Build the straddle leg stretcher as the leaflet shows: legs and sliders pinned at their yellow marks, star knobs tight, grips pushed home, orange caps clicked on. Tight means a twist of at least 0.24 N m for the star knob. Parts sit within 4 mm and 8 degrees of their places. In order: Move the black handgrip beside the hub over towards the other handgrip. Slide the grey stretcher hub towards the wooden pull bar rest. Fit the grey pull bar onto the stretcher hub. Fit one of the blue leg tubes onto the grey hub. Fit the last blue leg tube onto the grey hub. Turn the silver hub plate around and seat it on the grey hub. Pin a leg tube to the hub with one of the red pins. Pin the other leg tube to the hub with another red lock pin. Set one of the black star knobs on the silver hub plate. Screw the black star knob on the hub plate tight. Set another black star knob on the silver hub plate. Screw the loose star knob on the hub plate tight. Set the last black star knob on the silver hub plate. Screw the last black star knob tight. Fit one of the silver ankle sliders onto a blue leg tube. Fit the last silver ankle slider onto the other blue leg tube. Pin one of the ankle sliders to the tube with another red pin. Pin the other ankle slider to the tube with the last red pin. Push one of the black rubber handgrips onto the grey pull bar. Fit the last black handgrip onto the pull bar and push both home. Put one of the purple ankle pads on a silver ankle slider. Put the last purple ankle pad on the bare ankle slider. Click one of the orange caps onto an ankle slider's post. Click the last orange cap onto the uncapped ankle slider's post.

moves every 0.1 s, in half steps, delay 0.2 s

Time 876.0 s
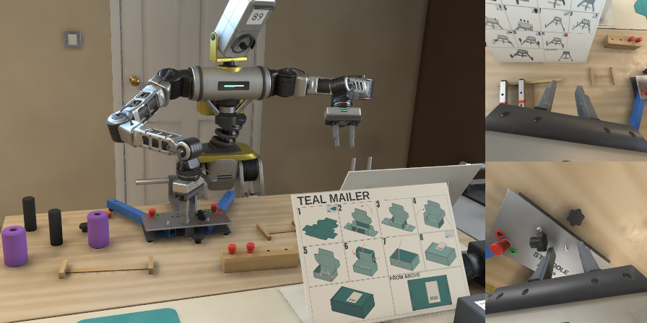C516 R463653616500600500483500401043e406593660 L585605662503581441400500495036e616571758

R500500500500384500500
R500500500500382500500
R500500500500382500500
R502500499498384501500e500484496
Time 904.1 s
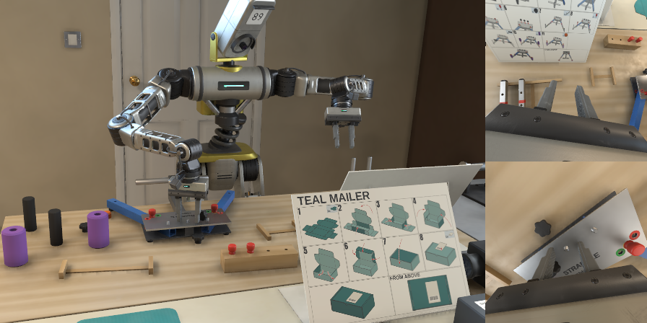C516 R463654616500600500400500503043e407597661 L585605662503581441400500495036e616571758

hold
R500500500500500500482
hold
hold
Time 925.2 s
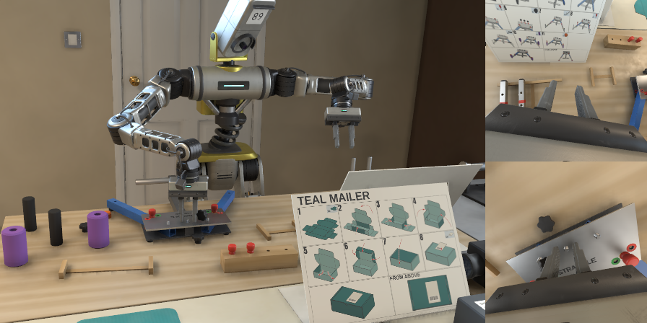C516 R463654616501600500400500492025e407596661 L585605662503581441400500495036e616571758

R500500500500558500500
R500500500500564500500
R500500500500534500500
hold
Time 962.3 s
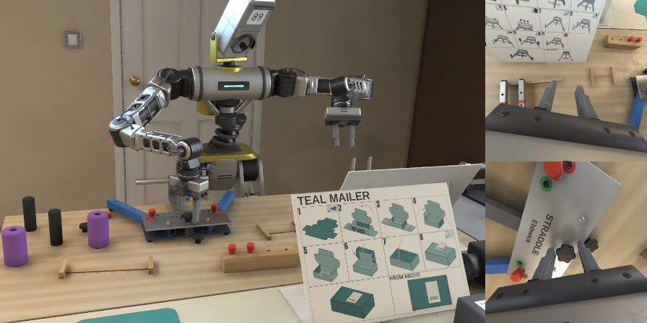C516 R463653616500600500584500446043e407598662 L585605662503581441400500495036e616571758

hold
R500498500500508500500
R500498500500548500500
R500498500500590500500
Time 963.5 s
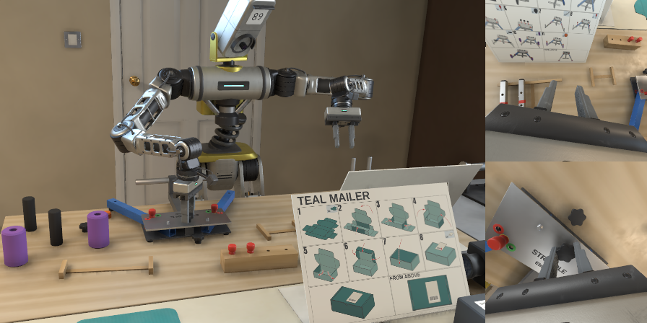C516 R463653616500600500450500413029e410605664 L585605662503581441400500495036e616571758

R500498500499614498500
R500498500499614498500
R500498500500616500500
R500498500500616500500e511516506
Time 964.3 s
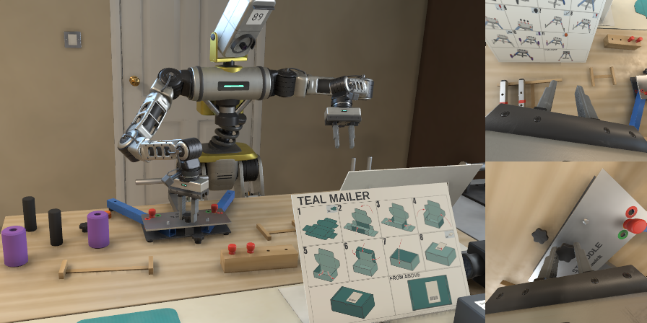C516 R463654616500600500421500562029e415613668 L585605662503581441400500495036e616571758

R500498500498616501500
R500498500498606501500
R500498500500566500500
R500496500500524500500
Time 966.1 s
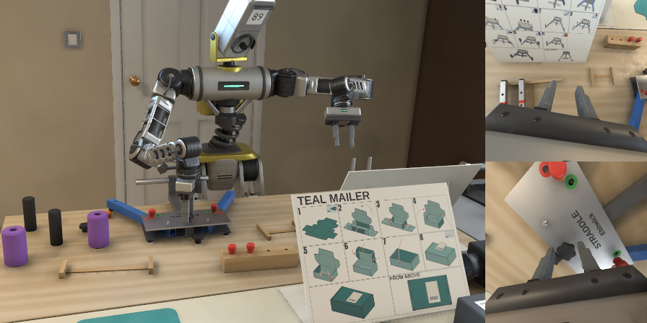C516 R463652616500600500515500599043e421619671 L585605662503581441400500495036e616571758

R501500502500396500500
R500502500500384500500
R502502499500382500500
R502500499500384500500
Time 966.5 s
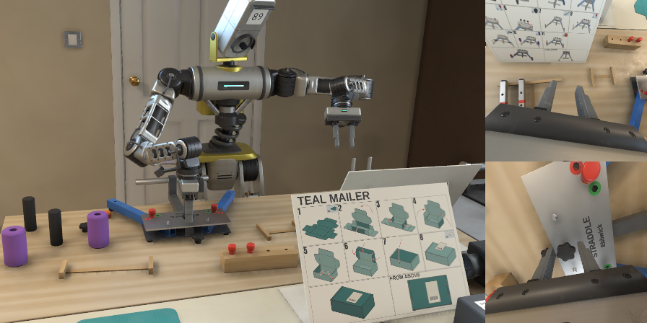C516 R463653616500600500460500591043e417615669 L585605662503581441400500495036e616571758

R500500500500384500500
R500500500500384500500e479472488
R500500500500382500500
R500500500500382500500
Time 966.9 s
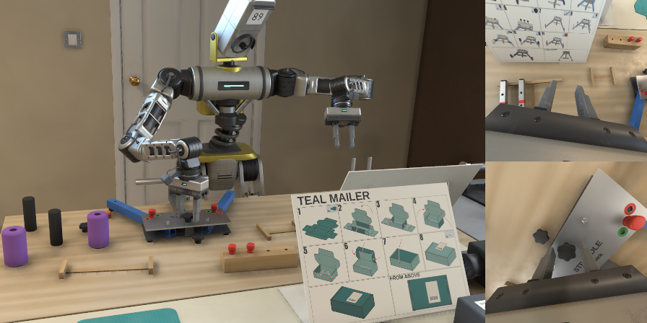C516 R463653616500600499404500528043e413610666 L585605662503581441400500495036e616571758

R501500502501384502500
R500500500501384502500
R500500500500384500500
R500500500500384500500
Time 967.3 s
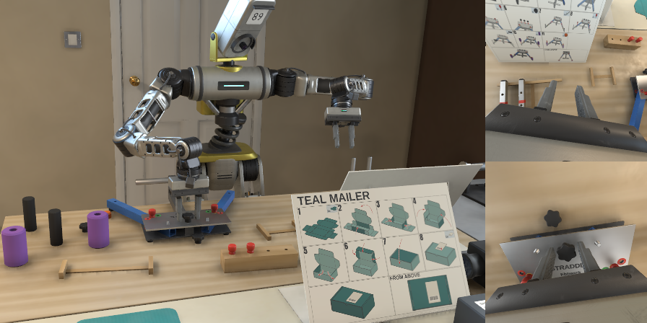C516 R464653616500600499417499444043e410605664 L585605662503581441400500495036e616571758

R500500500500382500500
R500500500500382500500
R500500500500384500500
R500500500500384500500
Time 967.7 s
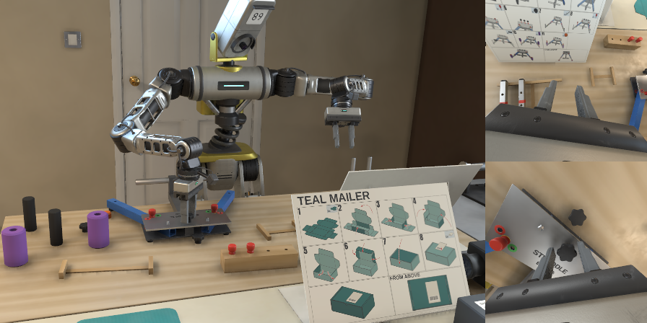C516 R463653616500600499479499402043e409603663 L585605662503581441400500495036e616571758

R500500500500384500500
R500500500501384502500
R500498500500384500500
R500500500500382500500
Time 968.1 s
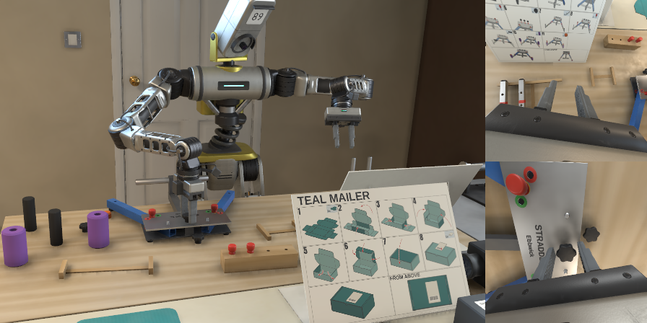C516 R463653616501600500561500421043e407599662 L585605662503581441400500495036e616571758

R500500500500382500500
R500500500500384500500
R500498500500410500500
R500500500500456500500e497488497
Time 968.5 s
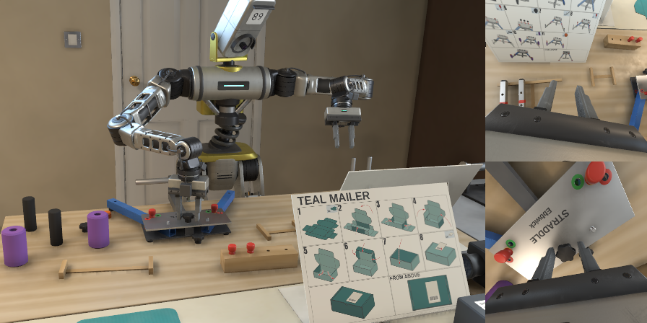C516 R463653616500600500600500507043e407596661 L585605662503581441400500495036e616571758

R500500500500488500500
hold
hold
hold
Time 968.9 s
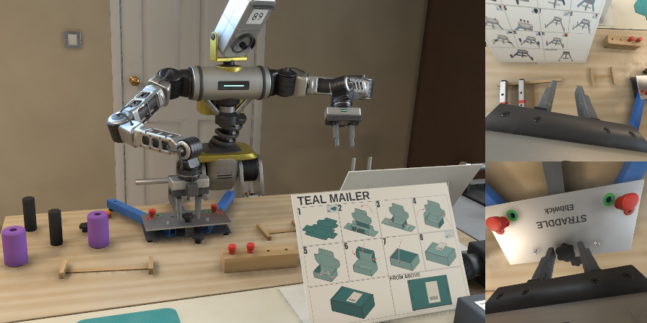C516 R463653616500600500593500537043e407594660 L585605662503581441400500495036e616571758

R500502500
R500504500
R500504500
hold
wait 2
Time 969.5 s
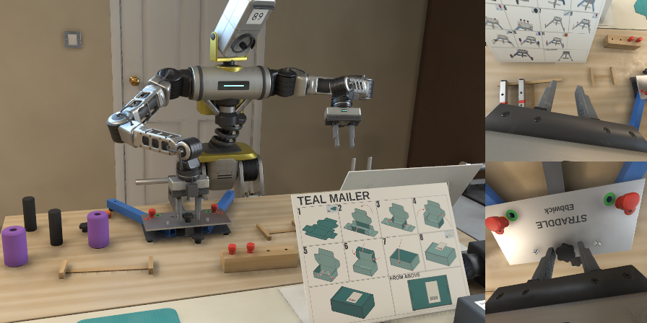C516 R463653616500600500593500537043e407595660 L585605662503581441400500495036e616571758

R499500498500500500482
hold
hold
hold
R500500500500508500500
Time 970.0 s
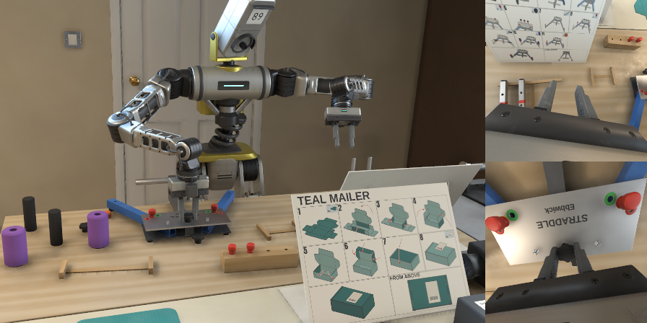C516 R463654616500600500593500537029e407595660 L585605662503581441400500495036e616571758

R500500500500548500500
R500500500500590500500
R500500500500612500500
R500500500500616500500
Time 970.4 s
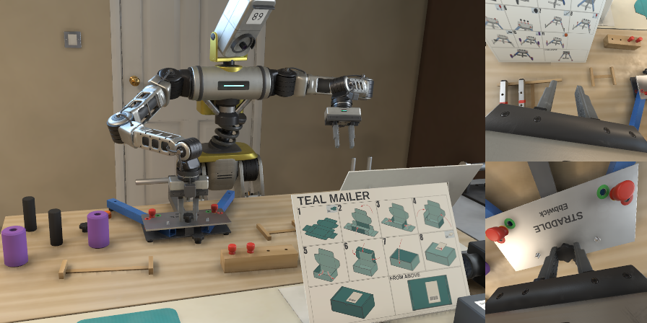C516 R463654616500600500600500503029e407596661 L585605662503581441400500495036e616571758

R500500500500616500500
R500500500500616500500
R500498500500616500500
R500498500500618500500
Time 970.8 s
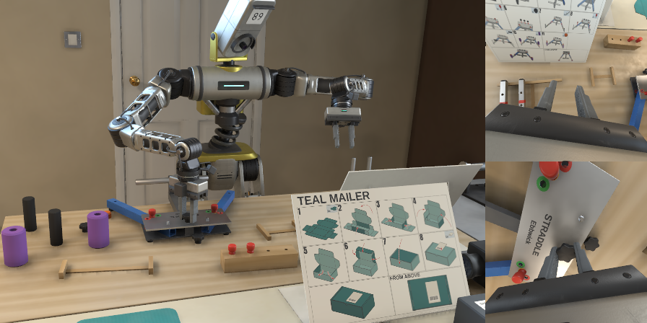C516 R463654616500600500575500434029e407598662 L585605662503581441400500495036e616571758

R500498500500618500500
R500498500500616500500e503510503
R500498500500616500500
R500498500500616500500
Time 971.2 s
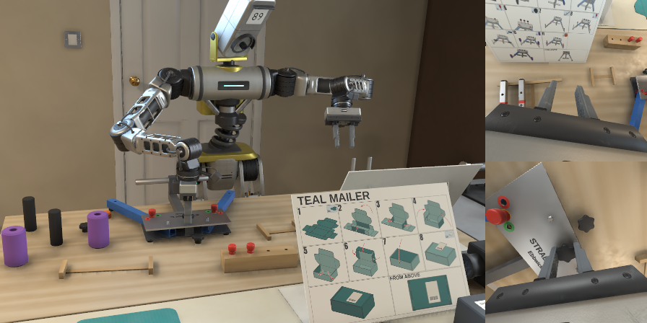C516 R463654616500600500486500401029e409602663 L585605662503581441400500495036e616571758

R500498500500616500500
R500498500500616500500
R500498500500618500500
R500498500500618500500
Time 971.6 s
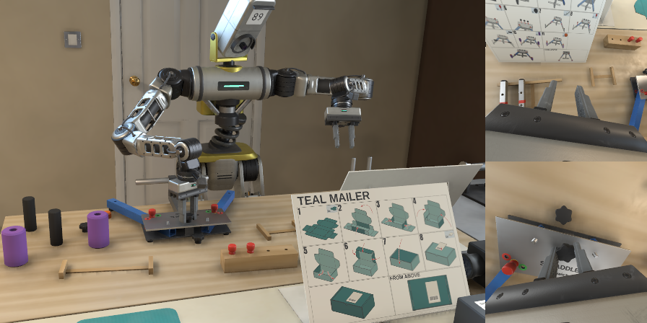C516 R463654616500600500422500437029e410605664 L585605662503581441400501495036e616571758

R500498500500616500500
R500498500500616500500
R500498500500616500500e512516508
R500498500500616500500
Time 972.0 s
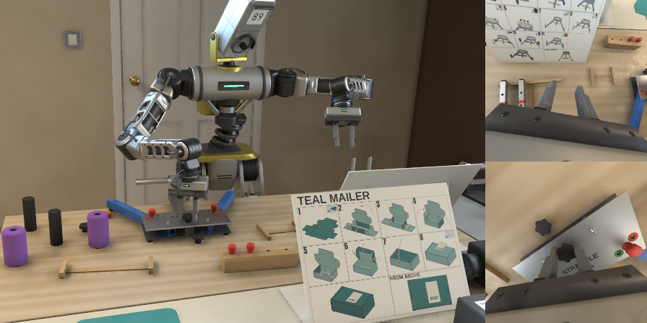C516 R463654616500600500405500530029e413611667 L585605662503581441400500495036e616571758

R500498500500616500500
R500498500500616500500
R500498500500616500500
R500498500500608500500
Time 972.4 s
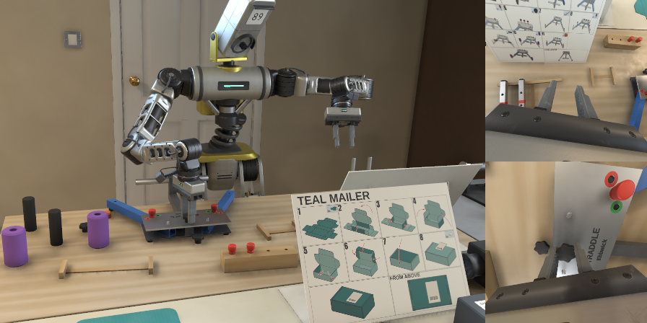C516 R463654616500600500451500587029e416614668 L585605662503581441400500495036e616571758

R500498500500568500500
R500498500500526500500
hold
hold
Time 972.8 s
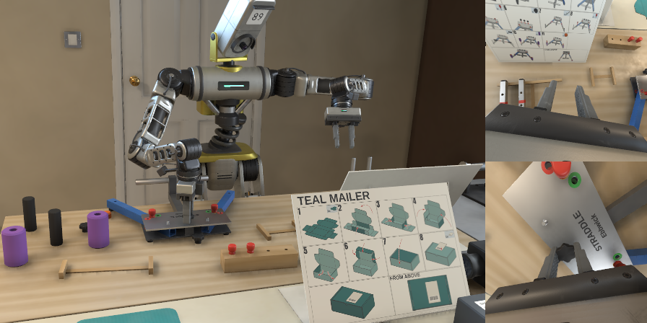C516 R463654616500600500512500599029e421619671 L585605662503581441400500495036e616571758

R500498500500500500513
hold
R500498500
hold
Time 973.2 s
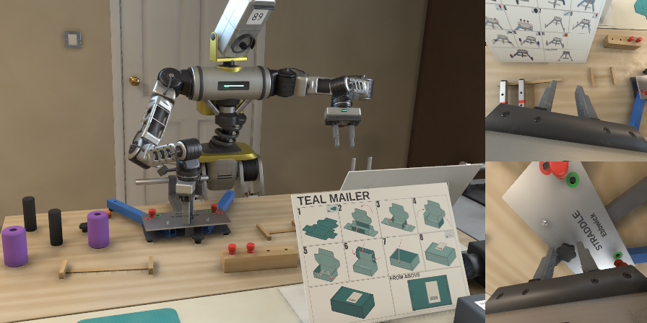C516 R463654616500600500513500599042e421619671 L585605662503581441400500495036e616571758

R500500500500490500500
R500500500500450500500e483486492
R500500500500408500500
R500502500500388500500
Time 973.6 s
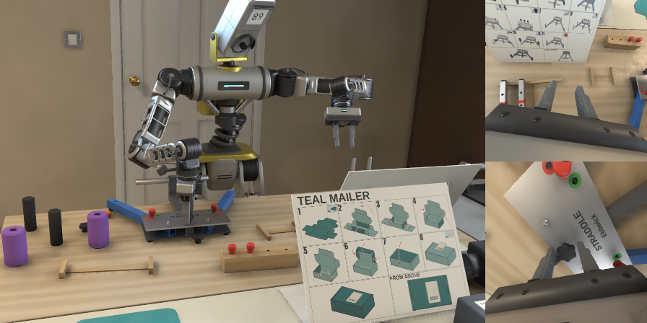C516 R463653616500600500497500600042e420617670 L585605662503581441400500495036e616571758

R501502502500384500500
R500500500500384500500
R500500500500384500500
R500500500500384500500
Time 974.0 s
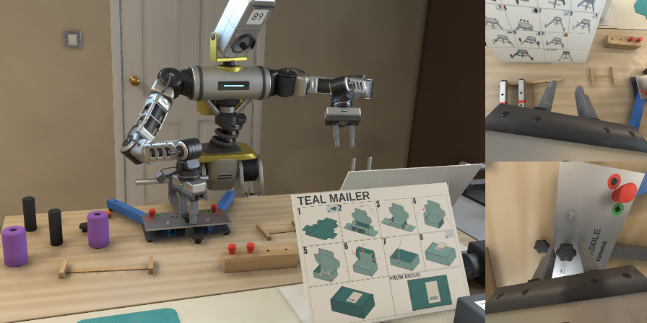C516 R463654616500600500430500572042e416614668 L585605662503581441400500495036e616571758

R500500500500382500500
R498500501500382500500
R500500500500384500500
R500500500501384502500
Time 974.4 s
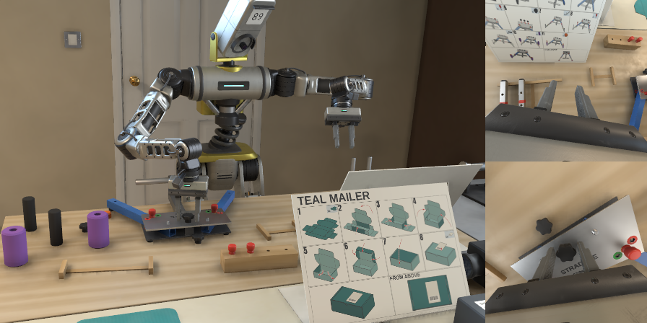C516 R463654616500600500400500492042e412609666 L585605662503581441400500495036e616571758

R500500500501384502500e492474486
R500500500500384500500
R500500500500384500500
R500500500500382500500
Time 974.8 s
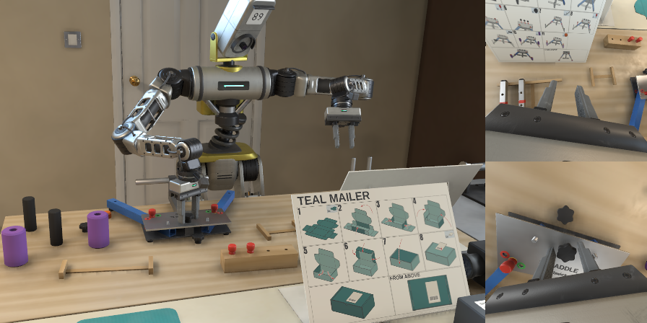C516 R463654616500600500441500419042e410605664 L585605662503581441400500495036e616571758

R499500498500384500500
R500500500502384499500
R500500500500382500500
R500500500500382500500
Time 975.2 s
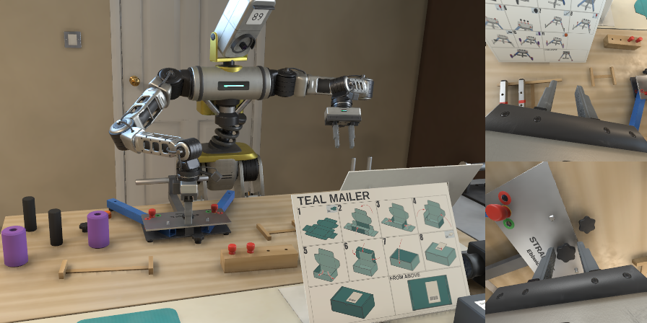C516 R463654616500600500524500403042e408601663 L585605662503581441400501495036e616571758

R500500500500384500500
R500500500500384500500
R500498500500384500500
R500500500500384500500
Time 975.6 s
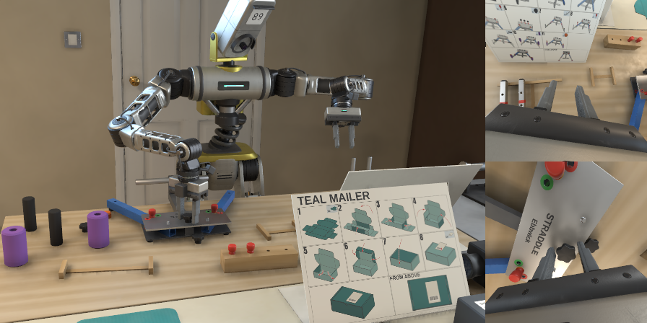C516 R463654616500600500594500466042e407597661 L585605662503581441400500495036e616571758

R500500500500390500500
R500500500500432500500
R500500500500476500500
hold
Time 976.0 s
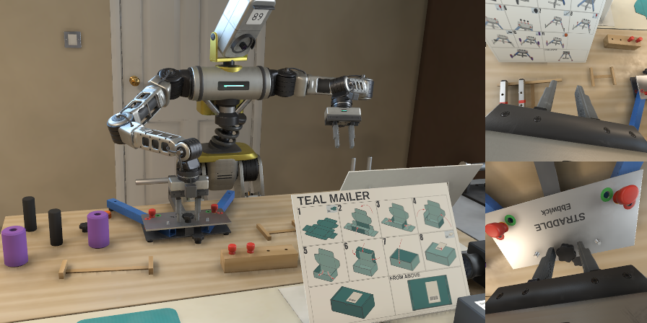C516 R463654616500600500594500535042e407596661 L585605662503581441400500495036e616571758

hold
R500500500500500500483
hold
hold
hold
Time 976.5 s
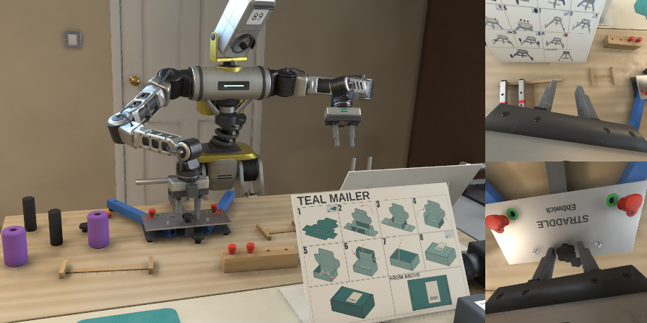C516 R463654616500600500592500539029e407595660 L585605662503581441400500495036e616571758

R500500500500508500500
R500500500500548500500
R500500500500592500500e499504503
R500500500500614500500
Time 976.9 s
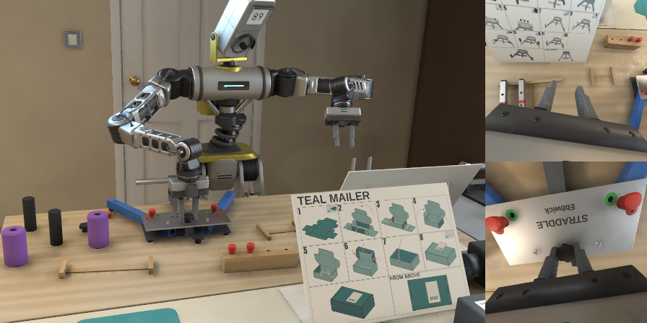C516 R463654616500600500597500525029e407596661 L585605662503581441400500495036e616571758

R500500500500618500500
R500500500500616500500
R500500500500616500500
R500500500500618500500
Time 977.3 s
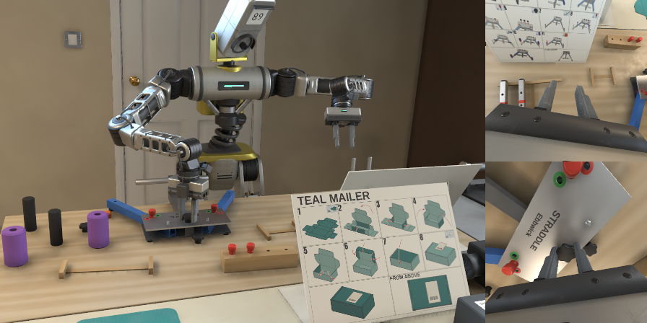C516 R463654616500600500588500452029e407597661 L585605662503581441400500495036e616571758

R500498500500618500500
R500498500500616500500
R500498500500616500500e504510505
R500498500500618500500
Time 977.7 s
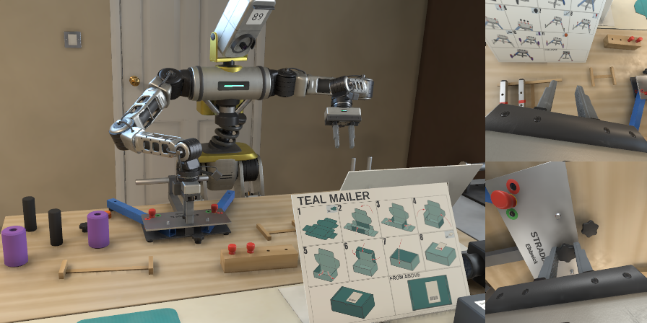C516 R463654616500600500509500400029e408602663 L585605662503581441400500495036e616571758

R500498500500618500500
R500498500500618500500
R500498500500616500500
R500498500500616500500
